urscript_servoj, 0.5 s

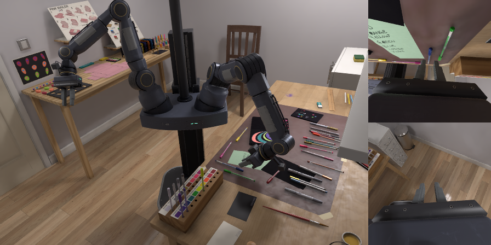R joints 46 -13 -11 113 27 48 -79, 313 -480 347, 60 2 -80, 3 -100 0, 24. L joints 9 62 -35 83 33 77 8, 397 283 53, -37 -60 -71, 85 -53 0, 20. Torso joints 538. Base. Camera 1304 171 820, -85 -12 -51, -8 99 -10
servoj([0.8010, -0.2245, -0.2005, 1.9761, 0.4748, 0.8316, -1.3846]) # right
rq_move(199) # right
servoj([0.1628, 1.0784, -0.6039, 1.4420, 0.5805, 1.3512, 0.1410]) # left
rq_move(209) # left
set_torso([0.538])
set_base([0.000, 0.000, 0.0000])

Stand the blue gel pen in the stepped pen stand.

servoj([0.1837, 1.1383, -0.5793, 1.4392, 0.5999, 1.2942, 0.1239]) # left
rq_move(218) # left
set_base([0.000, 0.000, -0.0003])
